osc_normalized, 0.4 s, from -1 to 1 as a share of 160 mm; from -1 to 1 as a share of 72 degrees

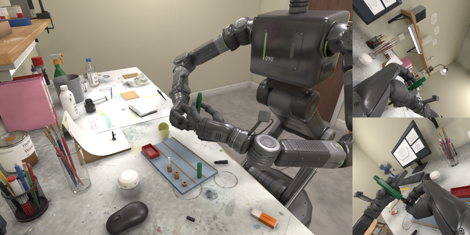R 507 -8 141, -8 97 -22, 100 9 3, 6, tips 15 36 124, 23 58 125, 6 56 125, -10 43 56, -22 42 51. L 512 21 218, -30 -93 21, -95 29 -7, 13, tips 16 -32 124, 24 -60 125, 7 -60 126, -10 -43 56, -22 -42 51. Base. Camera 898 478 511, -48 -73 -48, -82 57 -4

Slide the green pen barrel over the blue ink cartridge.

[0.000, 0.000, 0.000, 0.000, 0.000, 0.000, 1.00, 0.000, 0.000, 0.000, 0.000, 0.000, 0.000, 0.000, 0.000, 0.000, 0.000, 0.000, 0.000, 0.000, 0.000, 0.000, 0.001, -0.005, -0.025, -0.002, -0.002, -0.004, 1.00, 0.000, 0.000, 0.000, 0.000, 0.000, 0.000, 0.000, 0.000, 0.000, 0.000, 0.000, 0.000, 0.000, 0.000, 0.000, 0.000, 0.000, 0.000]
